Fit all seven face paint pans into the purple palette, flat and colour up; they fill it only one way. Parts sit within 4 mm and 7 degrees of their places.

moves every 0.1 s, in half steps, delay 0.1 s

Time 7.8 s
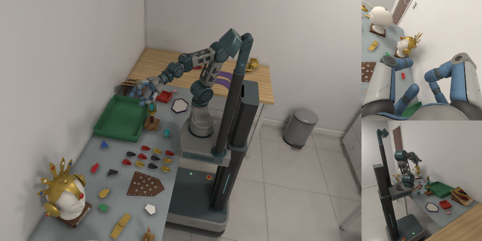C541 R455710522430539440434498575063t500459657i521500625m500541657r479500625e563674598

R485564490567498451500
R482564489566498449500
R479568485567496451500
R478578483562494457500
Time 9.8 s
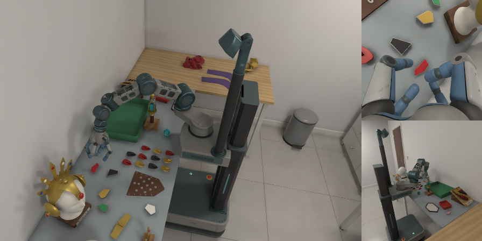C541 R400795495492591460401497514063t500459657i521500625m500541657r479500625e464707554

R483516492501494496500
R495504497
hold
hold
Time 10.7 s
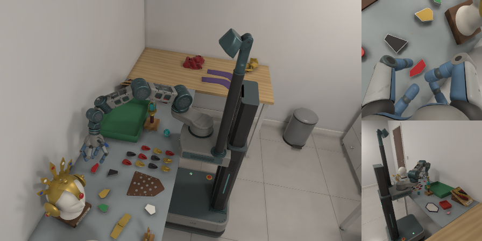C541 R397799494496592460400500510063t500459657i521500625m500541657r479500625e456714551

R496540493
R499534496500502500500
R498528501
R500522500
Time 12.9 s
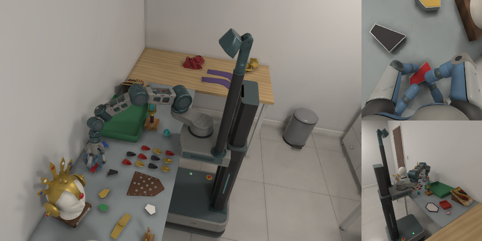C541 R395813492495592460401500511029t500477658i521500625m500526660r479500625e454722549

R502484499t500502500
R501462502501502498500t500503499
R495440518505514494500t500504499m500494498
R490434538508528491500t500506498m500492498
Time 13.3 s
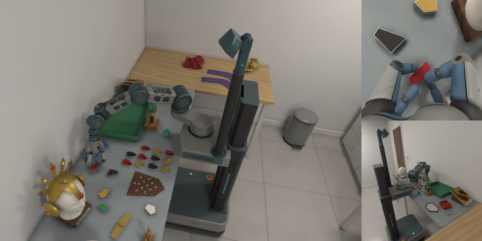C541 R396808493496592461401501512029t500477658i521500625m500525660r479500625e454720549

R485434569512538492500t500507497e520456527
R486438596517546493500t500507496
R489446614518552499500t500507496
R497456620518552505500
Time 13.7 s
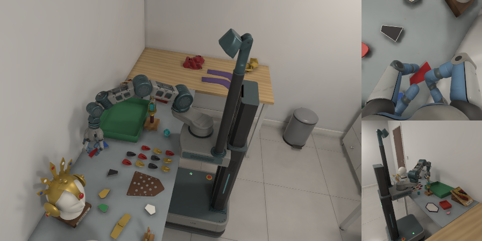C541 R392795509490595472409503541028t500479657i521500625m500526661r479500625e459710554

R507466623518554513500
R512472626518556518500
R521476627515556523500e578456538
R527480628511554524500e576464540
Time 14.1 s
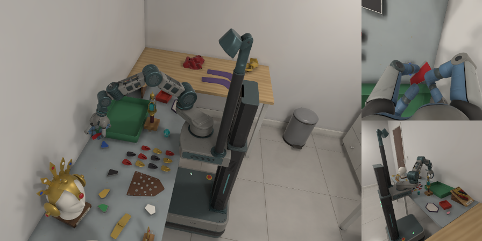C541 R393788536473596490433489573028t500479656i521500625m500526661r479500625e472698563

R533484628504552515500
R536486625495550506500
R542490621492550500500
R548490621492550500500
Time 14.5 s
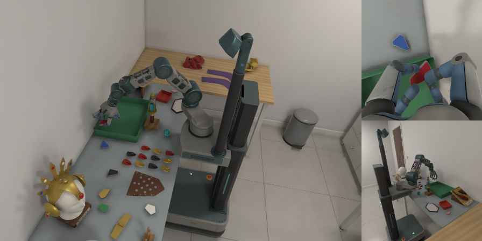C541 R400784563463593503466483593028t500479656i521500625m500526661r479500625e485691572

R558494619492550500500
R563496615490550501500
R568498611490550501500
R575500607492550500500e557486539
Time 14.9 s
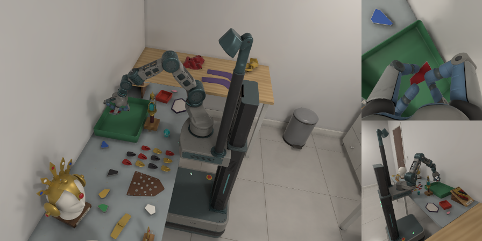C541 R412783588465593510502490600028t500479656i521500625m500526661r479500625e496686583

R580502602492550500500e561490536
R587504598492550500500
R591506592492550502500
R596508587492550502500
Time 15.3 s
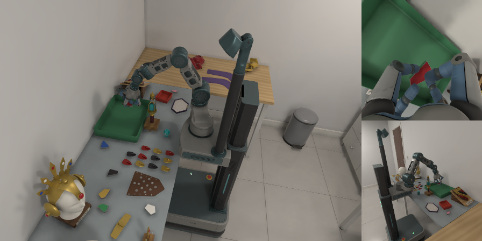C541 R430784609469594516538497592028t500479656i521500625m500526661r479500625e508683591

R601510581492550502500
R606512577492550502500
R608514571493552496500
R610516564495554489500
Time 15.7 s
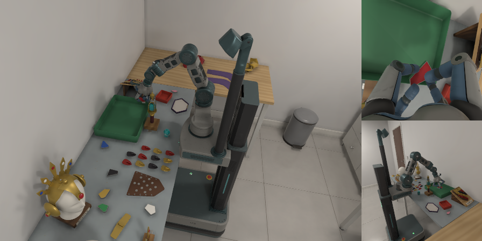C541 R452786627474594521569503572028t500479656i521500625m500526661r479500625e521680596

R612520557498554486500
R617524551500554485500
R619526542503552489500e527502507
R619530536508552491500e528502502
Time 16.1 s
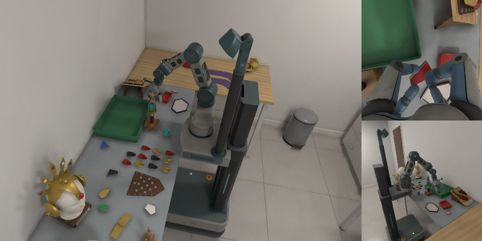C541 R476791639492596527592497540028t500479656i521500625m500526661r479500625e528678599

R616532527512550497500e525500499
R606536519513546502500e521504500
R591538513512538505500
R577538507510532507500
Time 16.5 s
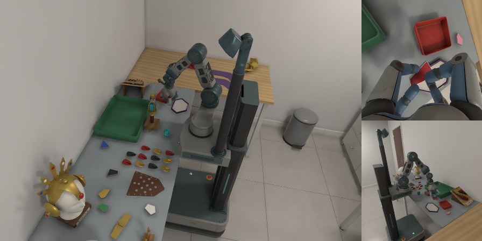C541 R500798644503594535600495506028t500479656i521500625m500526661r479500625e533679599

R550538500509524508500
R529536500506518507500
R515522500503510503500e494516500
Re505510496
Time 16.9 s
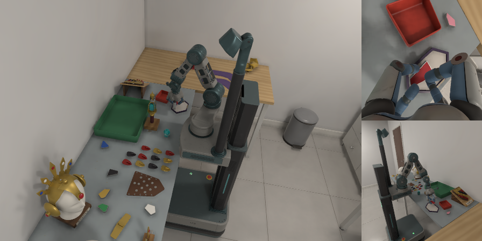C541 R510805645504592539599500489028t500479656i521500625m500526661r479500625e533681600

hold
hold
hold
hold
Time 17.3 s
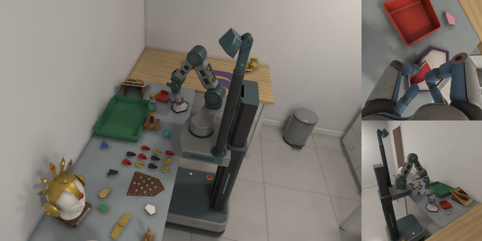C541 R510806645504592539599500489028t500479656i521500625m500526661r479500625e533683600

hold
R495514504500504492500
R489528505498508486500
R489524505
R497510503499504496500
